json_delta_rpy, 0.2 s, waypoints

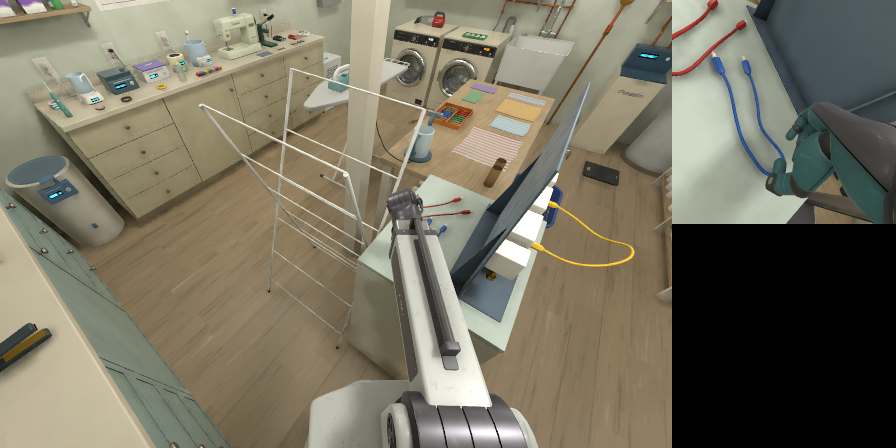R 554 -93 966, -1 15 -99, -8 -99 -14, 14, tips 17 24 104, 17 71 105, 6 36 86, -8 32 78, -18 33 70. Base. Head 0 49. Camera 32 171 1682, 66 0 -75, 0 -100 0

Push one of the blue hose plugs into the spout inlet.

{"arm": {"position": {"x": 20.2, "y": -22.9, "z": 9.2}, "rotation": {"roll": -1.4, "pitch": -2.6, "yaw": -7.0}, "thumb": {"thumb_x": 0.0, "thumb_y": 1.0, "thumb_z": 0.0}, "index": {"index_x": 0.0, "index_y": -1.0, "index_z": 0.0}, "middle": {"middle_x": -0.2, "middle_y": -0.2, "middle_z": 0.9}, "ring": {"ring_x": 0.0, "ring_y": -0.8, "ring_z": -0.9}, "little": {"little_x": 0.9, "little_y": -0.2, "little_z": -0.2}}, "base": {"forward": 0.1, "left": 0.1, "turn_left": 0.0}, "head": {"pan": 0.0, "tilt": -0.1}}
